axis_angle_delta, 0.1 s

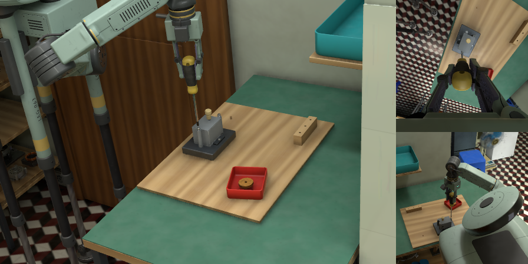R 625 -42 269, 0 0 -100, 92 40 0, 31. Base. Camera 1503 -1283 1008, -49 70 -52, 85 52 -11

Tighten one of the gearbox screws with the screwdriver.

position: 0.0 0.1 0.0; rotation: -0.02 0.00 1.00 31.5; gripper: 0.0
base: 0.0 0.0 0.0
